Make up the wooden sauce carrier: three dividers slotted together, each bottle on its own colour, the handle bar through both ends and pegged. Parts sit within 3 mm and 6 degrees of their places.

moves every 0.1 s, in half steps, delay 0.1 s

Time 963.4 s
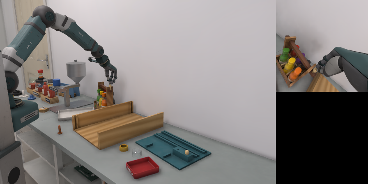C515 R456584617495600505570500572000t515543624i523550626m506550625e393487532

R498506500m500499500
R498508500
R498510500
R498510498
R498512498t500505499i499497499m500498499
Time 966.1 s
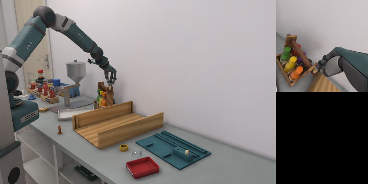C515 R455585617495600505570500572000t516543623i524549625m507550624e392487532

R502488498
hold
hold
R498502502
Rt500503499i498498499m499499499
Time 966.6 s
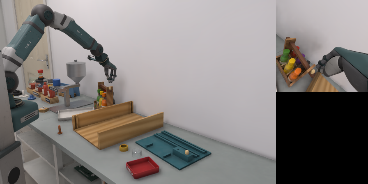C515 R455581617495600505570500572000t516543623i524549625m507550625e392486531

Rt500501500i499499500m499500500
Ri499499500
hold
R502500498t500502499
R507502493500502500500t500497500i500504501m500504501
R512502481t500489501i502511501m501510501
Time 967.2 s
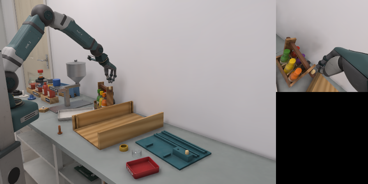C515 R455581617495600505570500572000t515542624i524550626m506550625e392486531

R523506464500506498500t500483501i501515501m501514501
R535510449498508498500i500515500m500514499
R545514432498510498500i499511500m500510500
R554514421498512498500i499505499
R558514413496514498500m500503500
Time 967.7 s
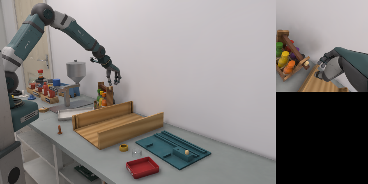C515 R462584606497600505574499567025t515526625i524567626m506566625e394485527

R560516411496514498500
R560518411496514498500
R558516411496514498500
R560516411496514498500
R560516411496514498500
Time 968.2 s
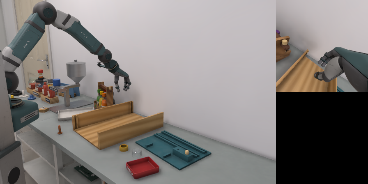C515 R477588584499600502582499557029t515525625i524569626m506569625e399484520

R560518411496516498500
R558516411496516498500
R561516409496514498500
R561516409496514498500
R560516411496514498500
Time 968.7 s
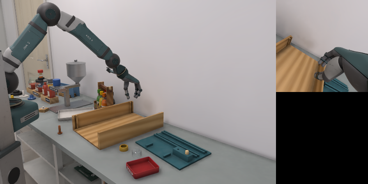C515 R493592561501600499589500546029t515525625i524569626m506569625e406486514

R558516411496514498500
R558516411496514498500
R559516409496514498500
R558516411496512498500
R558516411496512498500
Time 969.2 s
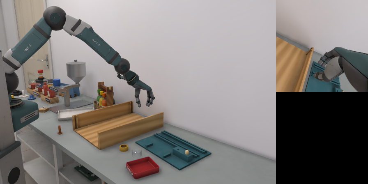C515 R509596539502600496594499534029t515525625i524569626m506569625e414491507

R558516411496512500500
R558516411496512500500
R557516411496510498500
R557516411496510498500
R558516411496510498500
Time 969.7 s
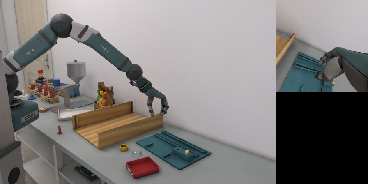C515 R524601516502600493597500524029t515525625i524569626m506569625e424499499

R558516411496510500500
R558516411496510500500
R556514413496508498500
R556516413496508498500
R556518415496508500500
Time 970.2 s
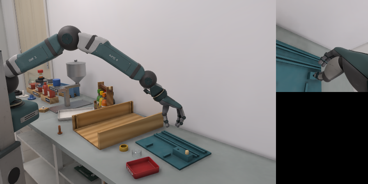C515 R540605493501599489599500515029t515525625i524569626m506569625e433511491

R549526426496506500500
R538534441496504498500
R521542464
R507544487
R500536498
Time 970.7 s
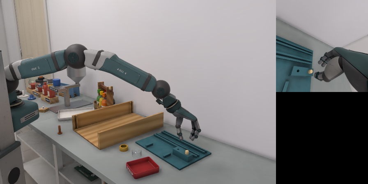C515 R551613476501599486599500510029t515525625i524569626m506569625e440528484

R500522500
R500510500
hold
hold
hold
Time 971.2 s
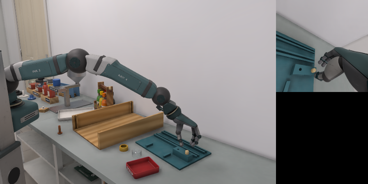C515 R551618476502599486599500510029t515525625i524569626m506569625e441532484

hold
R500508498
R500518498
R500530498
R500536500
R500530500500502500500
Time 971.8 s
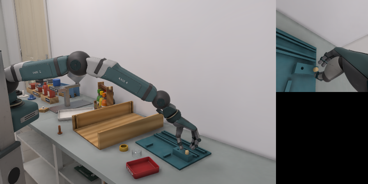C515 R551623476501599486599500510029t515525625i524569626m506569625e442534483

R498520500
R500508498500500500500
hold
hold
hold
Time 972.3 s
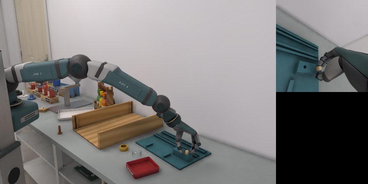C515 R551627476501599486600500510029t515525625i524569626m506569625e442537483

hold
Rt500507500i500494500m500495500
hold
Rt500507500i500494500
Rt500506500i500494500m500495500
Rt500506500i500494500m500495500
Rt500506500i500494500m500495500
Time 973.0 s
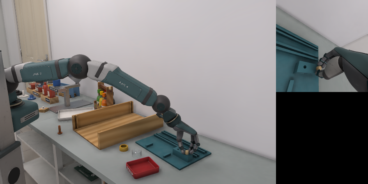C515 R551627476501599486600500510014t515533625i524561626m506563625e442537483

Rt500506499i500494499m500495500
Rt500501499i500499499m500495500
Rt500503499i499498499m500499500
Rt501509498i499495499m500499499
Rt501515496i498493498m500497498
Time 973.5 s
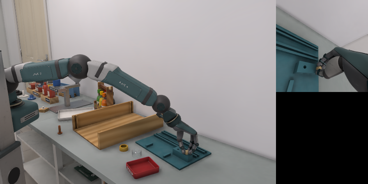C515 R551626476501599486600500510008t515534625i524558626m506558626e442537483

hold
Ri498492498m500495498
Rt502512496
hold
hold
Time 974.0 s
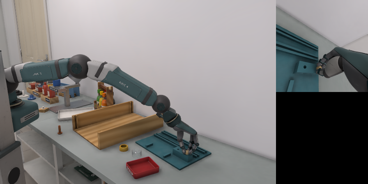C515 R551626476501599486600500510006t515537625i524558626m507559625e442537483

R500492500
R498478500
R498454500
R498432502
R493414511
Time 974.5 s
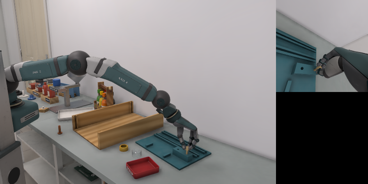C515 R551620476501599486600500510006t515537625i524558627m507559625e441534483

R486404521500498500500
R477400532500496500500
R472404540500494500500
R470406543500494500500t502513496i498492497m499494497
R472406542500494500500t502514495i498491496
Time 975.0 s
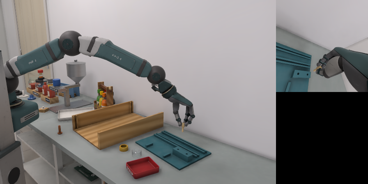C515 R546595483503599486599499513006t515537625i524558627m507559625e435515486

R474412540500494502500t502515495
R475422536500494502500m500494497
R479436528500496500500i498491497
R484450523500496500500
R491468515
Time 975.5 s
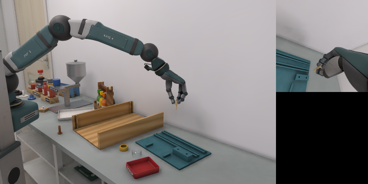C515 R540574492504599486598499518006t515537625i524558626m506558625e425500490

R495482510t502513496i498492497m500495498
R499490506t502511496m500496498
R500496502
hold
Ri499493498
hold
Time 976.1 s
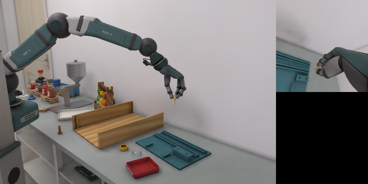C515 R539571494503599487598499519006t515536625i524557626m506558625e423498491

B500500505
B500500513
B500500524
R498500502 B501500534
B501500544
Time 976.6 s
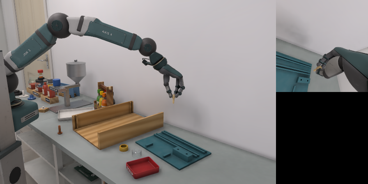C515 R538571500504599487598499522006t515537624i525557626m506559625e423498493

R500498504 B501500553
B501500560
B501500566
R500500502498498500500 B501500571
B501500576
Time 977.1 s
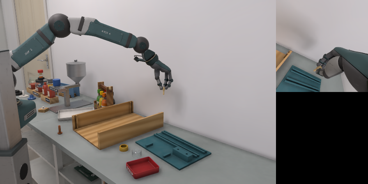C515 R530571537506599488591499541006t515537624i525557626m506559625e418498507

R498500500500500500500 B501500580
R498500500 B501500582
B501500583
B501500583
B501500582
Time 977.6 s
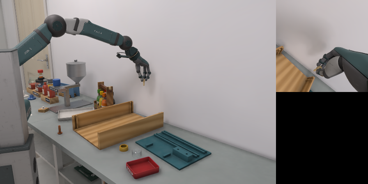C515 R504571585510599490575499566006t515537624i525557626m506558625e406498524

B501500579
B501500574
B501500569
R500500500 B501500562
B501500555
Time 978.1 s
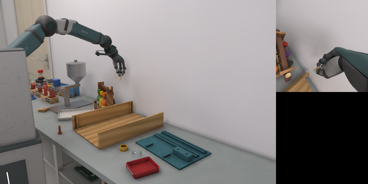C515 R468571623512599493553499585006t515537624i525557626m506558625e391498537

B501500547
R500500500 B501500539
Ri498492497 B500500529
R502500498 B500500519
hold
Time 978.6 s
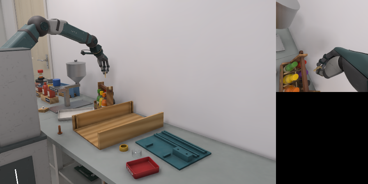C515 R442571640513599495539499592006t515537624i525557626m506558625e380498542

hold
R500500500
hold
Rt502512496
Rt502513496
